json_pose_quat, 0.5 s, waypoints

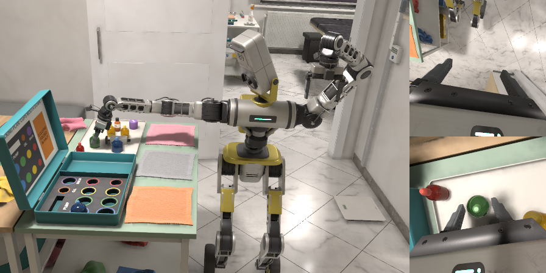R -51 -787 45, 2 -41 -91, -100 -7 1, 61. L 287 184 441, 0 0 -100, 0 100 0, 110. Base. Camera 1758 -276 955, -90 1 -43, -1 100 5
{"right": {"position": [-0.051, -0.787, 0.045], "rotation": [0.145, 0.715, -0.667, 0.151], "gripper": 0.061}, "left": {"position": [0.287, 0.184, 0.441], "rotation": [0.000, 0.000, 1.000, -0.001], "gripper": 0.110}, "base": [0.000, 0.000, 0.000]}

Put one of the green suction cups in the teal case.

{"right": {"position": [-0.050, -0.787, 0.045], "gripper": 0.055}}
